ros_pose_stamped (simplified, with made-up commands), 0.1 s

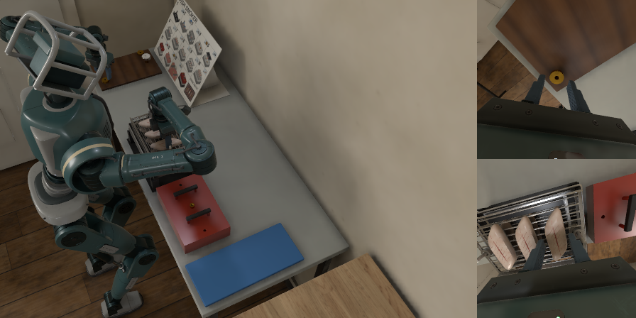R 328 -46 964, 1 0 -100, -1 -100 0, 46. L 259 509 856, 0 1 -100, 62 -78 -1, 44. Base. Camera -24 -1195 2319, 31 55 -78, 89 -46 3
right_pose: {position: {x: 0.3280, y: -0.0462, z: 0.9638}, orientation: {x: 1.000, y: -0.007, z: 0.003, w: 0.001}}
right_gripper: {position: 0.0461}
left_pose: {position: {x: 0.2585, y: 0.5091, z: 0.8559}, orientation: {x: -0.944, y: -0.331, z: -0.002, w: 0.004}}
left_gripper: {position: 0.0438}
base: {forward: 0.0000, left: 0.0000, turn_left: 0.000}

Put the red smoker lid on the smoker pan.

right_pose: {position: {x: 0.3281, y: -0.0530, z: 1.0023}, orientation: {x: 1.000, y: -0.007, z: 0.003, w: 0.002}}
left_pose: {position: {x: 0.2584, y: 0.5091, z: 0.8595}, orientation: {x: -0.932, y: -0.363, z: -0.002, w: 0.004}}
